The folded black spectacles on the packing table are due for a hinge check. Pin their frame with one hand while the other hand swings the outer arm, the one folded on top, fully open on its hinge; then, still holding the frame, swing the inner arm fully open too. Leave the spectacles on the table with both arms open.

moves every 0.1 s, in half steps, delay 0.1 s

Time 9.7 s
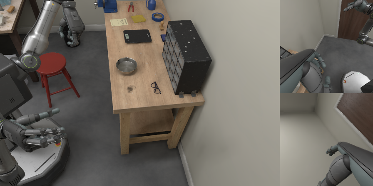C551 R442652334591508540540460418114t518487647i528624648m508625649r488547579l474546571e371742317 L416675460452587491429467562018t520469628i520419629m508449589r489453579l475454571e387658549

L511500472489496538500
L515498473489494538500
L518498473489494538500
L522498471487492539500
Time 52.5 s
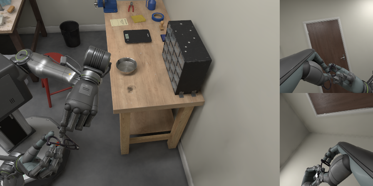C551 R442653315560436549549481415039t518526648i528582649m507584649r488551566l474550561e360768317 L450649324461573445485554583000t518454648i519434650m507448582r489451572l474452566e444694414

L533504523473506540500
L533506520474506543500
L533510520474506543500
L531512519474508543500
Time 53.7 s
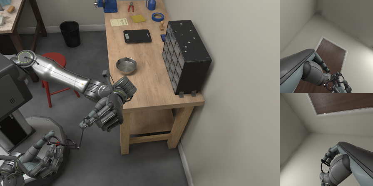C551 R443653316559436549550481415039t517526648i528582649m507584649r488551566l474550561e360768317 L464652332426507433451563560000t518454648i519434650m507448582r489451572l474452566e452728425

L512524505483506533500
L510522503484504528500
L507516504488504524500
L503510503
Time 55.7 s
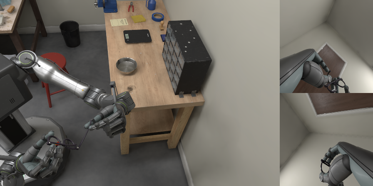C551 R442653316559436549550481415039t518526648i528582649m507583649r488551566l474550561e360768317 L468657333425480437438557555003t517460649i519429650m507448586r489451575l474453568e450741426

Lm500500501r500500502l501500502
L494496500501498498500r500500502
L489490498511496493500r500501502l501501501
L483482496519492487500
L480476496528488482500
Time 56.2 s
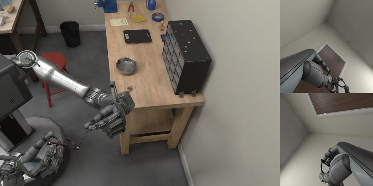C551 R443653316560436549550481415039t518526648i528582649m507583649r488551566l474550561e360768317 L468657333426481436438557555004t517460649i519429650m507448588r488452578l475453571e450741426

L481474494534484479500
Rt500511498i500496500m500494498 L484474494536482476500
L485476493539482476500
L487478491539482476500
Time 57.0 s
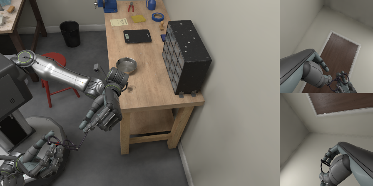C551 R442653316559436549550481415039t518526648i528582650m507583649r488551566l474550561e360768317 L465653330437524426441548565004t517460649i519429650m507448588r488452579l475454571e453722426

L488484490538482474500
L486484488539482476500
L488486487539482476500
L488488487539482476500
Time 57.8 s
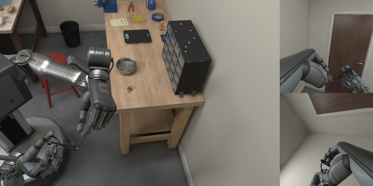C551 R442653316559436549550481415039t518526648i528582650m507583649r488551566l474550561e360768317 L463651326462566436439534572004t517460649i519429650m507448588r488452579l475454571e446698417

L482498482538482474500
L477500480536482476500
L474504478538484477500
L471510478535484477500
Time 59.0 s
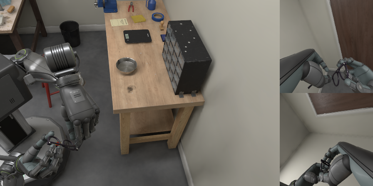C551 R442653315559436549550481415039t518526648i528582650m507583649r488551566l474550561e360768317 L458655320492593464433521571004t517460649i519429650m507448588r488452579l475454571e431682401

hold
L491508495497498503500
L484516491495498506500
L482520487493498508500
L482518487
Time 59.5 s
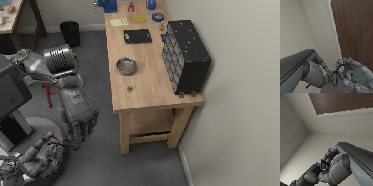C551 R442653315559436549550481415039t518526648i528582650m507583649r488551566l474550561e360768317 L457656319490592463432521571004t517460649i519429650m507448588r488452579l475454571e431684400

L487512491
L488506495
hold
L494500500
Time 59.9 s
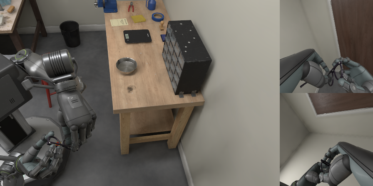C551 R442653315559436549550481415039t518526648i528582650m507583649r488551566l474550561e360768317 L455658318489592461432521570004t517460649i519429650m507448588r488452579l475454571e431687399

hold
Lt500494500i500505500
Lt500493500i500507500
Lt501493499
Lt501497499i501507499
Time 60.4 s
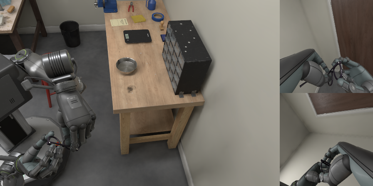C551 R442653315559436549550481415039t517526648i528582650m507583649r488551566l474550561e360768317 L455659317489592461432521570000t517457649i519432650m507448588r488452579l475454571e431688399

Lt501494498i501505498m500500498r500500498l500500499
Lm500500496r500500497l500500497
L499494504504498493500t500492498i501505498r500500496l501500497
L500488506510494482500m500500496r500500497l501499497
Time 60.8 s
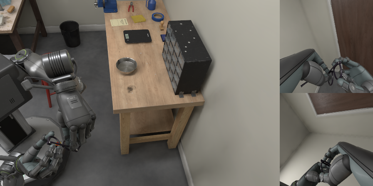C551 R442653315559436549549481415039t517526648i528582650m507584649r488551566l474550561e360768317 L455659317489592461432521570000t518455648i519435650m507448587r488452577l474454570e431688399

L501480508518492470500m500500497r500499497l501499498
L499476510521490463500
L498478509519492466500t500497499i500503499m500500499r500500499
Lt501500500i500501500m500500502r500501501l500501501
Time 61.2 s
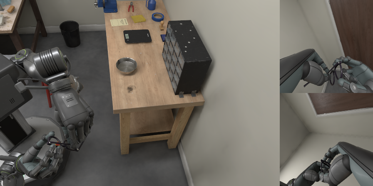C551 R442653315559436549549481415039t517526648i528582650m507584649r488551566l474550561e360768317 L456657319501595468432524569000t517454648i519434650m507448582r488452574l475453567e428685396

Lt500501500i500499500
L500498503503498497500t500501500
Rt502510498i499495498 Lt500501500i500499500
Lt500501500i500498500
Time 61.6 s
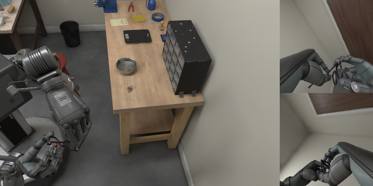C551 R442653315559436549549481415039t517526648i528582650m507584649r488551566l474550561e360768317 L456655320511596473433527569000t517456649i519433650m507448584r488453575l475454567e425683395

Lt500505500i499495500
Lt500505499m500500502r500500502l500500502
Lt500503499
Lt501500500m500500502r500500502
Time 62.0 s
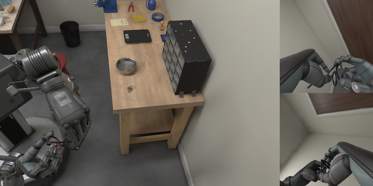C551 R442653315559436549550481415039t518525648i528582649m507583649r488551566l474550561e360768317 L456655320511596473433527569004t517460649i519430650m507448585r488453575l474454568e425683394

Lm500500502r500499502l501500502
hold
Lt500499500
Lr500500501
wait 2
L500498503502508510500
L503498503504518520500
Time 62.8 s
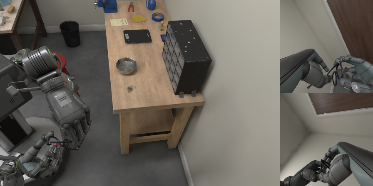C551 R442653315559436549550481415039t518525648i528582649m507583649r488551566l474550561e360768317 L456655319511596473433527569004t518460648i518428650m507448588r488452579l475454571e425683394

L503498503503522527500
L503498503502522528500
L502498504500516521500
hold
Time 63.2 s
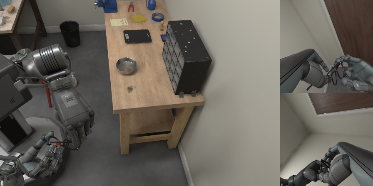C551 R442653315559436549550481415039t518525648i528582649m507583649r488551566l474550561e360768317 L457655319497597475437518576004t518460648i518428650m507448588r488452579l475454571e426677398

Rt500511498
Lt500497500i501504500
L497498503500500500500t500494500i501507500
Lt500494500i501507500
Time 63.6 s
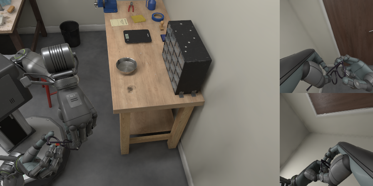C551 R442653315559436549550481415039t518525648i528582649m507583649r488551566l474550561e360768317 L456655320491597475440514578003t518459648i519429650m507448588r488452579l475454571e426675399

Lt500494499i501508499
Lt500498499i501504499
L499492504501498496500t500494498i501507497m500500499r500500498l500500499
L502484507502496491500i501507497m500500496r500500496l500500497
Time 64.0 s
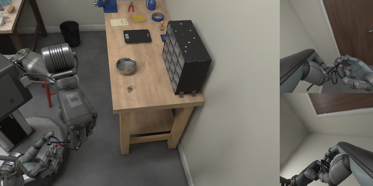C551 R442653315559436549550481415039t518525648i528582649m507583649r488551566l474550561e360768317 L456655320491597476439514578000t518455649i519434650m507448588r488452579l475454571e426675399

L501474511503496487500t500493498i501507498
L500468513503494484500m500500496r500500496l501499497
L498464514504494483500m500500496r500500497l501499497
L497462513504494480500
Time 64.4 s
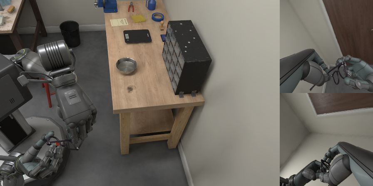C551 R442653315559436549550481415039t518525648i528582649m507583649r488551566l474550561e360768317 L457652321497597477439516577000t518455648i520435650m508448584r488452575l475453568e425673399

L492458512505494478500m500500497r500499497l500499498
L488456511504494477500
L484454510504496477500
L481456507504496477500m500500499r499499499l500500499
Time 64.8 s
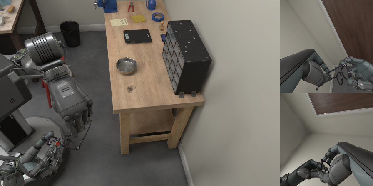C551 R442653315559436549550481415039t518525648i528582649m507583649r488551566l474550561e360768317 L458646323508598479438521576000t518455648i520435650m508448580r489452571l475452565e421669398

L479458503505498478500
L477460502505498478500
L474464499505498478500
L474466499504498480500
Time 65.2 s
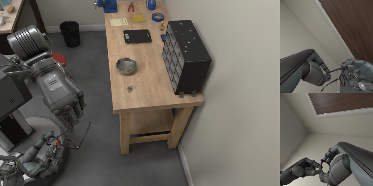C551 R442653315559436549550481415039t518525648i528582649m507583649r488551566l474550561e360768317 L456640323520596482440527575000t518455648i520435650m508448579r488451570l474452564e417665397

L474472499504498483500
L476476498503500484500
L482484500503500490500
L489490501
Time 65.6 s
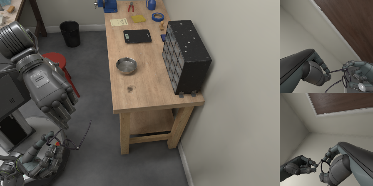C551 R442653315559436549550481415039t518525648i528582649m507583649r488551566l474550561e360768317 L452635323530594485442531575000t518455648i520435650m508448579r488451570l474452564e413663395

hold
hold
hold
L494496500500500497500
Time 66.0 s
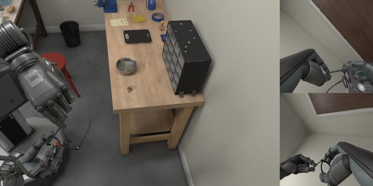C551 R442653315559436549550481415039t517525648i528582649m507583649r488551566l474550561e360768317 L451634323532594486443531576000t518455648i520435650m508448579r488451570l474452564e412662394

L490492499500500494500
L487490500501500493500
L487490500501500493500
L489492501
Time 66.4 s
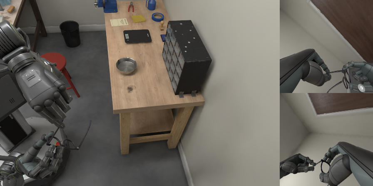C551 R442653315559436549550481415039t517525648i528582649m507583649r488551566l474550561e360768317 L450633322535593486443533576000t518455648i520435650m508448579r488451570l474452564e411663394

hold
hold
L497498503
hold
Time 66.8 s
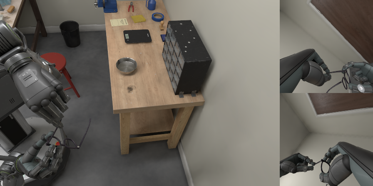C551 R442653315559436549550481415039t517525648i528582649m507583649r488551566l474550561e360768317 L450632322536592486444533576000t518455648i520435650m508448579r488451570l474452564e411662393

Ri499496500
Lt501495499i501506498
Lt500498500i500502500
Lt500501500i500499500
hold
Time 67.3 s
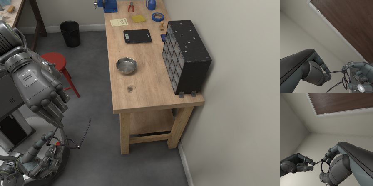C551 R442653315559436549550481415039t518526648i528582649m507583649r488551566l474550561e360768317 L450632322536592486444533576000t518455649i519434651m508448579r488451570l474452564e411663393

Lt500501500i500498500
Lt500500499i499493501
Lt500502500i499491501
Lt500505499i498487500m500500503r500500502l500500502
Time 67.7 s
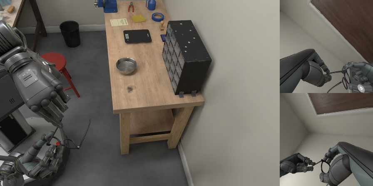C551 R442653315559436549550481415039t517526648i528582649m507583649r488551566l474550561e360768317 L450632322536592486444533576000t518457648i520434651m508448579r488451570l474452564e411662393

Lt500504500i498489500m500501506r500502504
Lt500501500i499494499m500500507
Li500502498m500500503r500502504l500500502
Lm500500503r500500503
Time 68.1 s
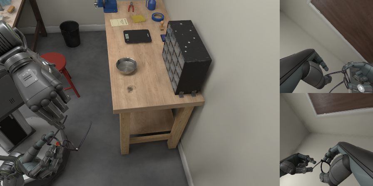C551 R442653315559436549550481415039t517526648i528582649m507583649r488551566l474550561e360768317 L450632322536592486444533576007t518461648i518424651m508448585r488453574l474452566e411662393

Ll500500502
Li500501500r500499502l501500502
Li500501500m500500501r500499502
hold
Lr500500501l500501501
hold
Ll500501501
hold
L505506504l501500501
L510512506501500498500
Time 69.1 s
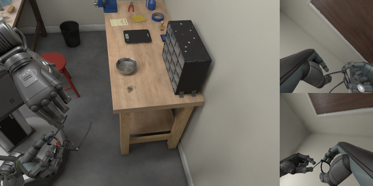C551 R442653315559436549550481415039t517526648i528582649m507583649r488551566l474550561e360768317 L450632322536592486444533576004t518460648i519429649m508448588r488452579l474453570e411662393

L510514506l501500501
hold
hold
L497498503
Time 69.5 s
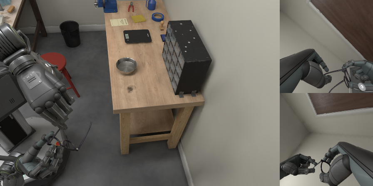C551 R442653315560436549550481415039t517526648i528582649m507583649r488551566l474550561e360768317 L452635322537592487444533576004t518460648i519429649m508448588r488452579l475453571e412665393

hold
Lt500496500i500503500
Lt500494500i501504500
Lt500494500i501504500
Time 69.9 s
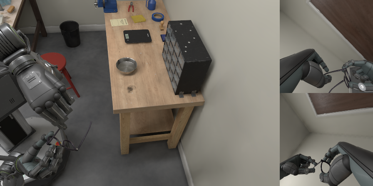C551 R442653315559436549550481415039t517526648i528582649m507583649r488551566l474550561e360768317 L451634322537592487444533576001t518458648i519430649m508448588r488452579l475453571e412665393

Lt500494499i501505500
Lt500494499i500504500
Lt500498499i500501499
Lt500495498i500504498m500500499r500500498l500500498
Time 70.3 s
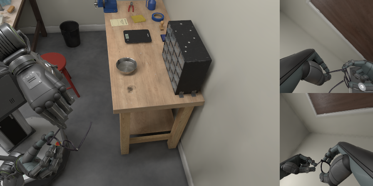C551 R442653315559436549550481415039t517526648i528582649m507583649r488551566l474550561e360768317 L451634322537592487444533576000t518454648i519433650m508448588r488452579l475453571e412665393

Li501505498m500500496r500500496l500500497
hold
Lt500495499m500500496r500500496l501500497
Lm500500496r500500497l501499497
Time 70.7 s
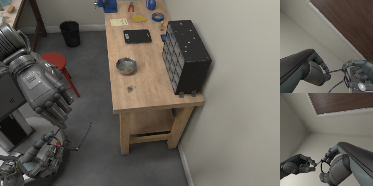C551 R442653315559436549550481415039t517526648i528582649m507583649r488551566l474550561e360768317 L451634322537592487444533576000t518454648i519434649m508448583r488453574l475453567e412665393

Lm500500496r500499497
Ll500499498
hold
Lm500499498r500499498l500500498
Lt500497499i500502499m500500499r500499499l500500499
Lt500501500i500501500m500500501r500500501l500500501
Li500499500
Lt500501500m500500501
Lt500501500i500499500
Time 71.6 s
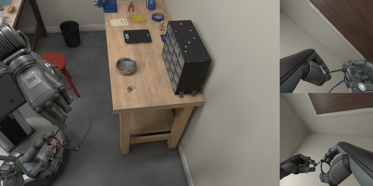C551 R442653315559436549550481415039t517526648i528582649m507583649r488551566l474550561e360768317 L451634322537592487444533576000t518455648i519433649m508448581r488452572l474452565e412665393

Lt500501500i500498500
Lt500504500i499496500
Lt500503500
Lt500504500i499498500m500500503r500500502l500500502
Lt500502500
Lr500500502
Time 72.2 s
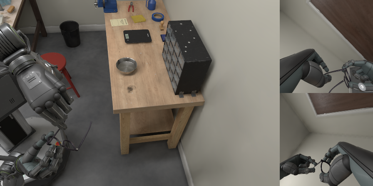C551 R442653315559436549550481415039t517526648i528582649m507583649r488551566l474550561e360768317 L451634322537592487444533576003t518459648i519429649m508448582r489452573l474452566e412665393

Lm499500503r500500502l500500502
Lr500500502
Lm500500503r500500502l500500502
Lm500500503r500500502
Lr500500502l501501501
hold
hold
Ll500501501
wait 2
Lt500495500i500503500
Lt500494500i500504500
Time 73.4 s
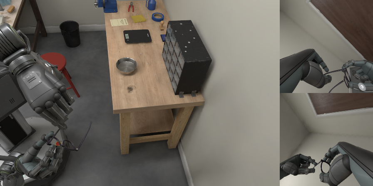C551 R442653315559436549550481415039t517526648i528582649m507583649r488551566l474550561e360768317 L451634322537592487444533576004t518460648i519429649m507448588r489452578l474454571e412665393

Lt500494499i500505500
Lt500494499i501505500
Lt500499500i501505500
Lt500497499i500503499
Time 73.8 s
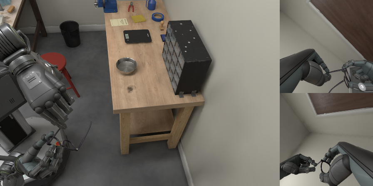C551 R442653315559436549550481415039t517526648i528582649m507583649r488551566l474550561e360768317 L451634322537592487444533576000t518454648i519433650m507448588r489452578l474454571e412665393

Lt501495498i501505498m500500497r500500497l501499497
Lt501494498m500500496
Lt501492498i501506498r500500496
Lm500500496r500500497l500500497
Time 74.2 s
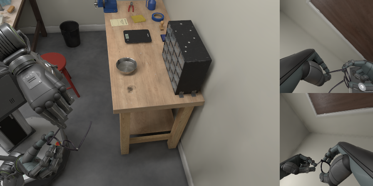C551 R442653315559436549550481415039t517526648i528582649m507583649r488551566l474550561e360768317 L451634322537592487444533576000t518454648i519434649m507448586r489452576l475453568e412665393

Lt500493498m500500496r500500497
Lr499500497l500500497
Lm500500497r499499497l500499498
hold
hold
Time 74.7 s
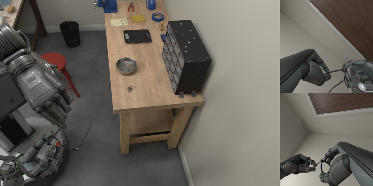C551 R442653315559436549550481415039t517526648i528582649m507583649r488551566l474550561e360768317 L451634322537592487444533576000t518453648i519434649m507448580r488451571l474452564e412665393

Lt500497499i500503499
Lt501500500i500501500m500500501r500501501
Lt500501500i500499500
Li500499500
Lt500501500i500499500l500501500
Lt500501500i500498500
Lt500504500i499495500
Li499496500
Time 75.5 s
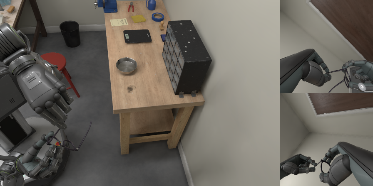C551 R442653315559436549550481415039t517526648i528582649m507583649r488551566l474550561e360768317 L451634322537592487444533576000t518456648i519432650m507448581r488452571l474453564e412665393

Lm500500502r500500502l501500502
Li500499500m500501504r500499504l501501504
Rt501510499i500495499m500493498 Lt500501500m500502505r500500505l501501505
Lm500501504r500499504l501501504
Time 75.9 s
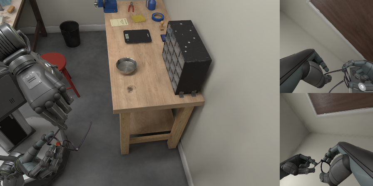C551 R442653315559436549550481415039t517526648i528582649m507583649r488551566l474550561e360768317 L451634322537592487444533576003t518459648i519429650m508448583r488452574l474453567e412665393

Lm500500503r500500502
Lm500499502r500500502
Lm500499502l500500501
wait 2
L500500503
hold
